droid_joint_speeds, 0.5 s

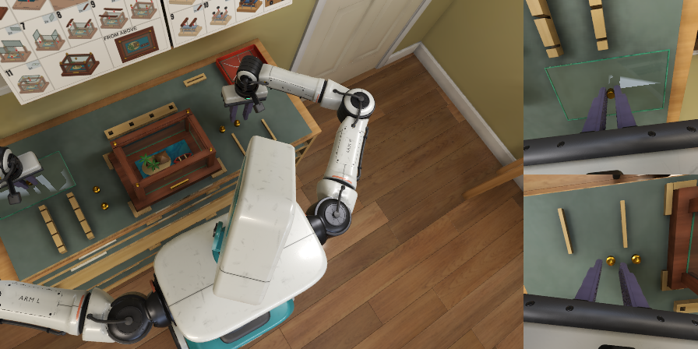R joints 96 48 -100 93 -86 84 -124, 497 -260 74, 0 0 -100, 18 98 0, 33. L joints 100 58 -112 84 -88 70 -149, 545 392 52, 15 1 -99, -8 100 0, 15. Torso joints 382. Base. Camera -20 146 1237, 24 -30 -92, -45 -87 17

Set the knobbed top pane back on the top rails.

[-0.01, 0.00, 0.00, 0.00, 0.00, -0.01, 0.00, 0.74, 0.35, 0.07, 0.07, 0.19, 0.11, 0.38, 0.09, 1.00, 0.003, 0.000, 0.000, 0.000]
